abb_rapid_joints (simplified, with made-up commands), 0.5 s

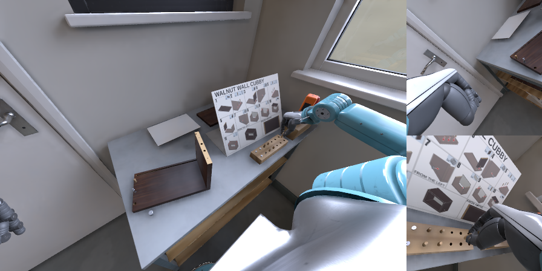R joints 122 127 -110 115 60 -60 30, 307 -623 879, 0 0 -100, 81 -58 0, 0, tips 15 39 124, 17 57 125, 6 44 65. L joints 71 64 -55 133 58 -79 48, 470 230 938, 0 0 -100, -97 26 0, 0, tips 21 -44 80, 18 -46 124, 6 -43 74. Torso joints 235. Base. Head -37 43. Camera 164 -50 1293, 58 -44 -68, -61 -80 0
T_ROB_R: MoveAbsJ [122.2,126.5,-109.8,115.0,59.7,-60.2,30.3], v10, fine, tool0;
T_ROB_R: g_MoveTo 0.0;
T_ROB_R: Set_thumb [15.3,38.6,124.2];
T_ROB_R: Set_index [17.4,56.7,125.4];
T_ROB_R: Set_middle [6.4,44.0,65.5];
T_ROB_L: MoveAbsJ [70.7,64.3,-55.1,132.6,57.9,-78.7,48.1], v10, fine, tool0;
T_ROB_L: g_MoveTo 0.0;
T_ROB_L: Set_thumb [21.3,-43.8,80.3];
T_ROB_L: Set_index [17.7,-46.3,124.0];
T_ROB_L: Set_middle [6.4,-43.3,74.4];
Set_torso [234.5];
Set_base [0.0,0.0,0.0];
Set_head [-37.2,43.2];

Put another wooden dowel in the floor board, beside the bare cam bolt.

T_ROB_R: MoveAbsJ [122.9,117.8,-97.2,122.1,73.0,-71.1,24.0], v300, fine, tool0;
T_ROB_R: Set_thumb [16.2,46.1,122.0];
T_ROB_R: Set_index [18.1,49.8,123.0];
T_ROB_R: Set_middle [6.4,44.0,65.4];
T_ROB_L: MoveAbsJ [71.0,64.4,-54.9,132.7,58.1,-78.9,48.1], v10, fine, tool0;
T_ROB_L: Set_thumb [21.9,-44.5,80.9];
T_ROB_L: Set_index [17.2,-48.0,124.8];
T_ROB_L: Set_middle [6.2,-43.2,74.7];
Set_torso [232.9];
Set_base [-0.1,0.0,0.0];
